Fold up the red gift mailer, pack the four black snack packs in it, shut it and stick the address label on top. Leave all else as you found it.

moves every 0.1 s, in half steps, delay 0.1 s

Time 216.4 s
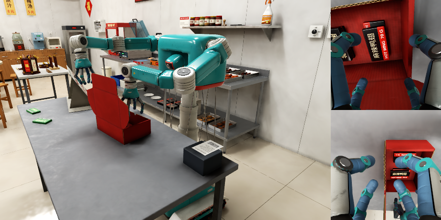C521 R390571547510599490600490500044t500470623i528500623m500528623r472500623e423526614 L458601516498600500598502481088t500550623i551500623m500448623r447500623e522554480

L562438445501574506500t500497500i488500500m500512500r511500500
L535416448501580506500t500494500i488500500m500512500r512500500
L513402451500584508500t500492500i489500500m500512500r512500500
L487410445500584508500t500490500i495500500m500507500r512500500
L462432434499578506500t500488500i495500500m500505500r506500500
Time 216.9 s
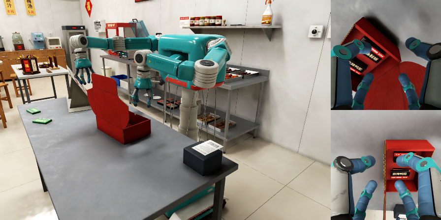C521 R390571547510599490600490500046t500471623i529500623m500529623r471500623e423526614 L472582501492600504562508422066t500544623i534500623m500464623r462500624e540543466

L440454426499574506500i499500500m500501500
L425468421499570506500t500497499i492500498m500508498r507500498
L441480440499552504500t500496500i498500500m500502500r502500500
L475490474498524502500t500496499i496500499m500505499r505500499
Lt500491498i492500498m500509497r509500497
